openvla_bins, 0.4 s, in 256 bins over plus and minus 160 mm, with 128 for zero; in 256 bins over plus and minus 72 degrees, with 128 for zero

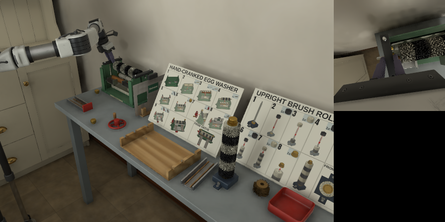R -327 -303 1695, 25 71 66, 70 34 -63, 23. Base. Camera 1529, 0 -87 -49

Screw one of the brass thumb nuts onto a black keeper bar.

128 128 128 128 128 128 98 128 128 128
